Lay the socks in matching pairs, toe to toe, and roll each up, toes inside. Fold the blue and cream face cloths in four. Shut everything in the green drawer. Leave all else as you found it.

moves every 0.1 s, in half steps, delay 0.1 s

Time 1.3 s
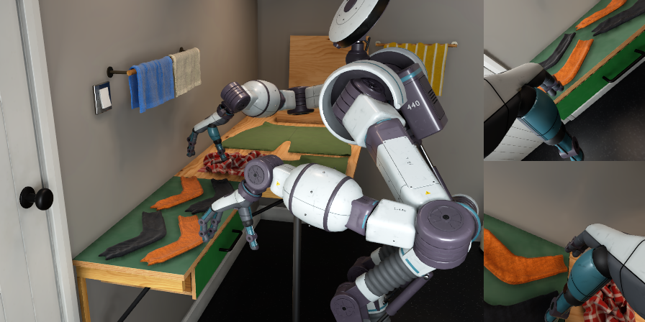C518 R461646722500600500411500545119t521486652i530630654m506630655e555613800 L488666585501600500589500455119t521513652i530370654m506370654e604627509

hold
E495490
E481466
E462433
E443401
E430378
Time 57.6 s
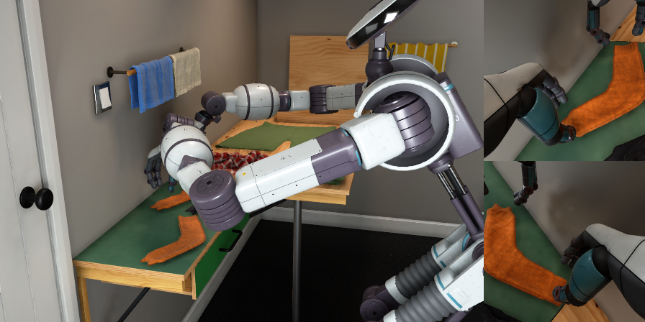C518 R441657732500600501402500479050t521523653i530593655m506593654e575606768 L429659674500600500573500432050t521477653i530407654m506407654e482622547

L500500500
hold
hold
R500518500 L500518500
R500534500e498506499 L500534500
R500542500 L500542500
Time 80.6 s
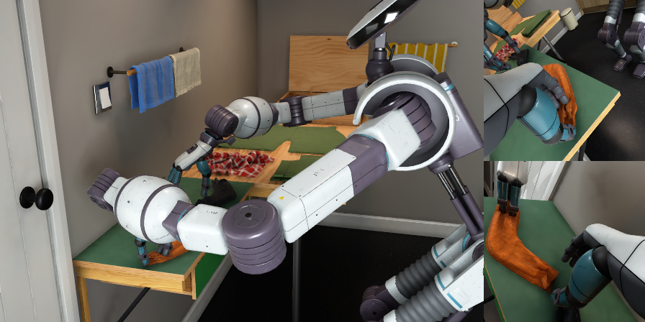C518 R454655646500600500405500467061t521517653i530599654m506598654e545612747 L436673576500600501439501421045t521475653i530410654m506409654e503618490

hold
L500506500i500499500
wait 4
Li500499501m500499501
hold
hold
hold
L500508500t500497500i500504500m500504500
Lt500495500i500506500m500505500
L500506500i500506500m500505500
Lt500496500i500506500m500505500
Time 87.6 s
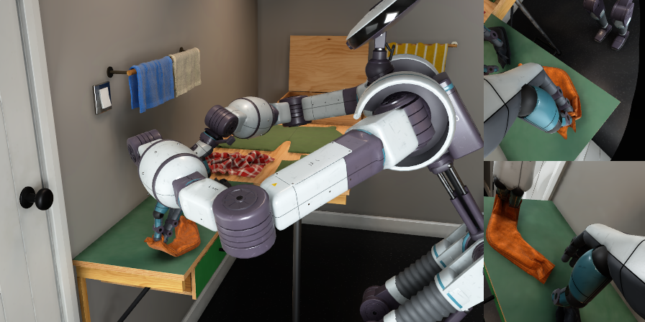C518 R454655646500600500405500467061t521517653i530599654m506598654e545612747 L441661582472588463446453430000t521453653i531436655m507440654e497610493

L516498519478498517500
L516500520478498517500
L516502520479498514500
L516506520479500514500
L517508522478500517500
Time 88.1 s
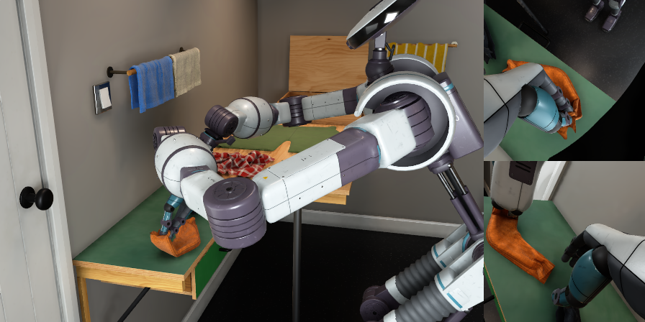C518 R454655646500600500405500467061t521517653i530599654m506598654e545612747 L445660587460574446456432441000t521453653i531436655m507440654e492609501

L519512524478498517500
L522516525478498517500e478500541
L522522525479498514500e477492544
L520526526481496514500e475484544
L517526522486496510500e478484541
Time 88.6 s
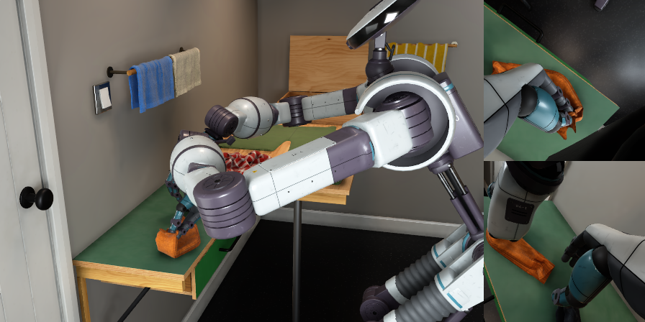C518 R454655646500600500405500467061t521517653i530599654m506598654e545612747 L449664592452556433467417454000t521453653i531436655m507440654e487609510

L513522515490498507500e487490527
L506512507e494496514
hold
hold
hold
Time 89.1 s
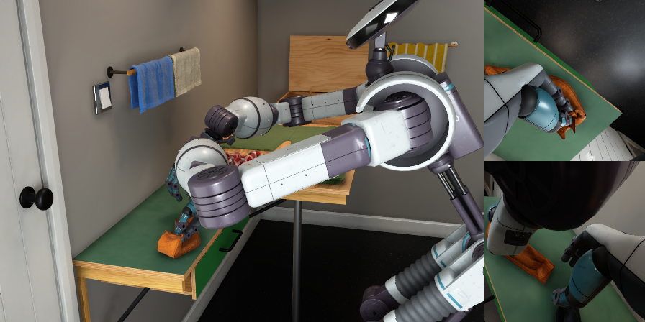C518 R454655646500600500406500467061t521517653i530599654m506598654e545612747 L451667594451549428472413460000t521453653i531436655m507440654e484607516

hold
R501494535500496500500 Lt504464484i497526488m500509495
R502488568500494500500 Lt503473489i497517492m499504496
R502484582500492500500 Lt501492496i498501497m499493499
R502484581499492498500e545476542 Lt501505500i500489500m499486501
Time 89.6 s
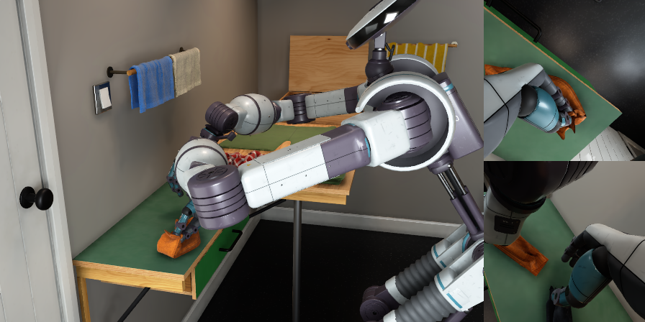C518 R454653657500600500407500464061t521517653i530599654m506598654e552610753 L451667594451550429471413459000t519452653i528434655m506437653e484607516

R501484579499492498500e544474538 Lt502509500i502486500m500485501
R501486572500494500500e542482532 Lt502511501i501489499m500489501
R500492546500496500500e526488520 Lt501506501i501496500m500496501
R500498516 Lt500501501i500501500
Lt500499500
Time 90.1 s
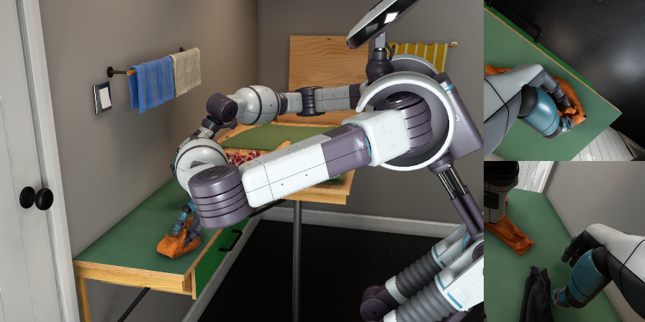C518 R454650672500600500409500459061t521517653i530599654m506598654e561606760 L451667594451550429471413459018t522462653i530422655m506423655e484607516

Lm500501500
hold
hold
hold
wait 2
R500500508 L508498508502500499500e494484508
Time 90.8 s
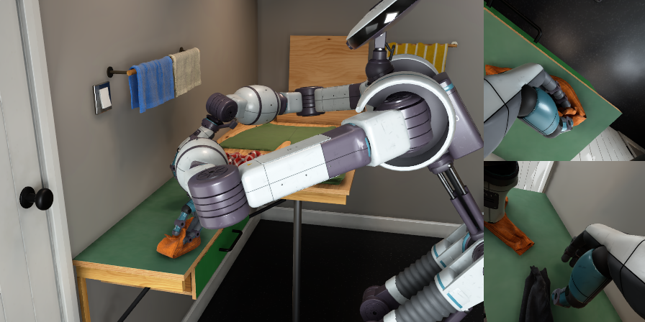C518 R454650672500600500409500459061t521517653i530599654m506598654e561606760 L451667594451550429471413459016t522460653i530423655m506424655e484607516

R501498518500498500500 L516496519503500497500e490470507
R503496532500496500500 L519490524507500494500e491478507
R503496541500496500500 L519484524512500492500
R503494547500496500500 L516480519516500489500
R503494547500494500500 L511476511518500489500
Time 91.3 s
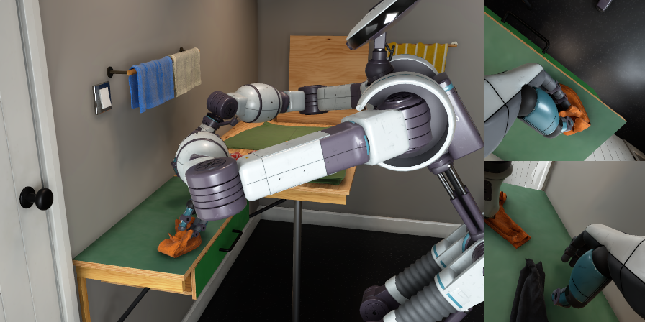C518 R455649680500600500410500456061t521517653i530599654m506598654e566604764 L456664600454558433467419452016t522460653i530423655m506424655e483603516

R503496547500494500500 L508474508518500489500
R503496549500494500500 L506472507517500487500
R503496549 L503468503517500487500
R503496547500496500500e522486513 L501468502516500489500
R501498527 L500480500509500493500
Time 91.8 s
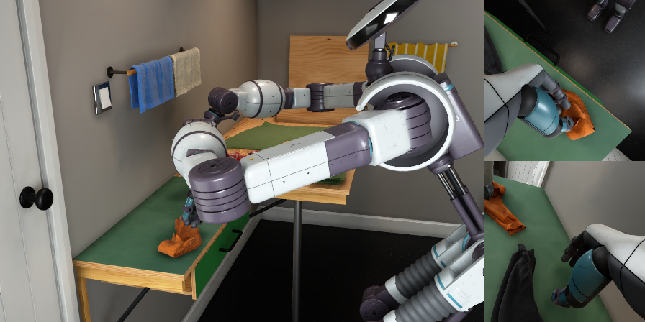C518 R456648692500600500412500452061t521517653i530599654m506598654e572603767 L458658602460572443459431441016t522460653i530423655m506424655e485601511

R500498508 L499494498503500497500
hold
hold
L494500493507500496500t500502501i500499500m500498500
L488498487514502490500t500506501i500495500m500494500
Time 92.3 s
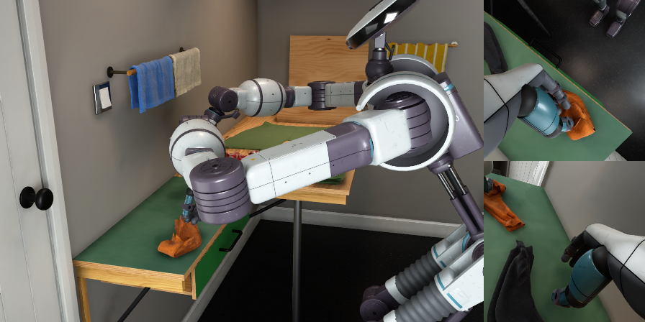C518 R456647695500600500413500452061t521517653i530599654m506598654e574602768 L458656602462575446457434439016t522460653i530423655m506424655e486601509

L484498480519502486500t500508500i500493500m500492500
L481498478521502486500
R500500500 L481498478522502483500
L482500480522502483500
L484500480521504486500
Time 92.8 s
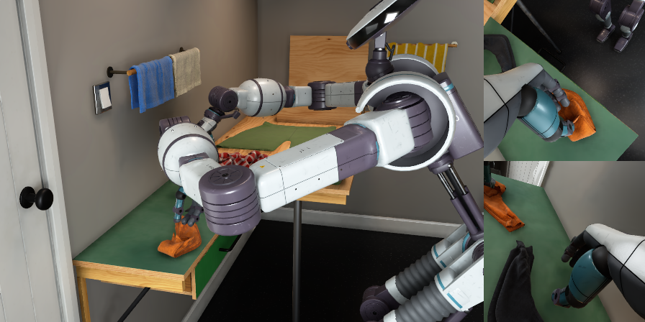C518 R456647695500600500413500452061t521517653i530599654m506598654e574602768 L454656598473588462448453429031t521468653i530416655m506416655e491602500

L484500480521504486500e519502470
L482500480520502484500e517500472
L482502480520502484500
L482504480520502484500
L481504478520504484500
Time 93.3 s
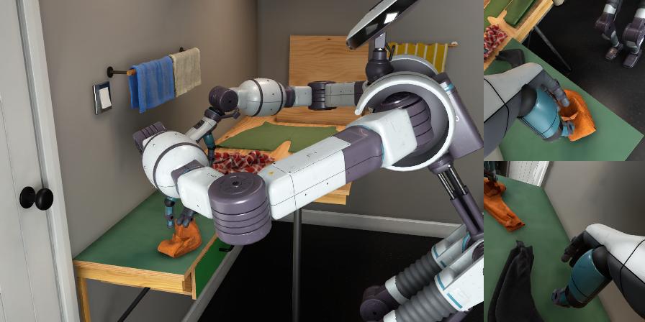C518 R456647695500600500413500452061t521517653i530599654m506598654e574602768 L450657593485597481441476423032t521468653i530416655m506416655e496604492

L481506478520504484500
L481508478520502482500
L481510478520502482500
L482512480520502484500
L483514484520502484500
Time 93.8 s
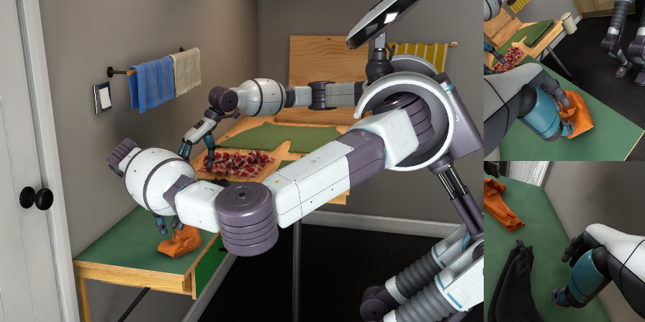C518 R456647695500600500413500452061t521517653i530599654m506598654e574602768 L445659588503600503436504423032t521468653i530416655m506416655e500609489

L488516487520504484500
L491522490517504487500
L495528495513502488500
L498538499508500492500e502516508
L499548498505500495500e504516505
